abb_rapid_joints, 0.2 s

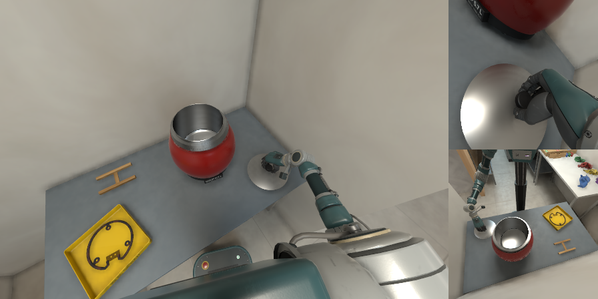R joints 1 32 -1 75 63 -53 -56, 468 -330 39, 0 -1 -100, 82 57 -1, 29, tips 15 25 125, 21 69 126, 4 69 125, -13 68 122, -27 71 109. Torso joints 858. Base. Head -12 56. Camera 122 -20 817, 55 -11 -83, -21 -98 0
MoveAbsJ [1.0,32.2,-0.9,74.9,62.9,-52.8,-55.6], vmax, fine, tool0;
g_MoveTo 29.2;
Set_thumb [14.9,24.6,124.6];
Set_index [21.3,68.9,125.6];
Set_middle [3.9,68.5,125.4];
Set_ring [-12.7,67.5,121.8];
Set_little [-27.5,70.9,108.9];
Set_torso [857.7];
Set_base [0.0,0.0,0.0];
Set_head [-11.9,55.9];

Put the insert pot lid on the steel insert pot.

g_MoveTo 10.6;
Set_thumb [16.9,48.6,116.6];
Set_index [20.3,57.9,122.6];
Set_middle [3.9,64.5,123.4];
Set_ring [-12.8,66.2,121.8];
Set_little [-27.5,68.1,108.9];
